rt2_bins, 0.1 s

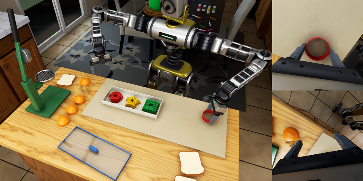R 380 -320 1022, 0 0 -100, -84 54 0, 110. L 332 399 976, 8 -15 -99, -89 -46 0, 78. Base. Camera 1139 438 1843, -60 -39 -69, -54 84 -1

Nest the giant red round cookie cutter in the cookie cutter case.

0 128 128 128 128 128 128 1 128 128 136 128 128 128 100 128 128 128
